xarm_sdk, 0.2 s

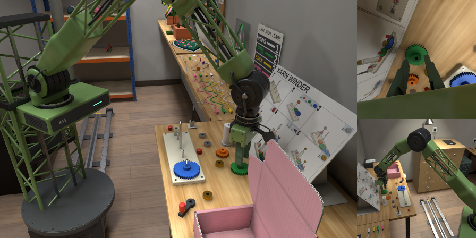R 933 18 37, 0 0 -100, -9 -100 0, 36. Base. Camera 1128 -697 580, -45 75 -48, 86 51 0
arm.set_servo_cartesian([932.8, 18.5, 37.1, -179.9, -0.3, -5.3])
arm.set_gripper_position(291)
base.move(0.0, 0.0, 0.0)

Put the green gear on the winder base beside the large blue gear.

arm.set_servo_cartesian([932.2, 18.7, 23.0, -180.2, 0.1, -5.3])
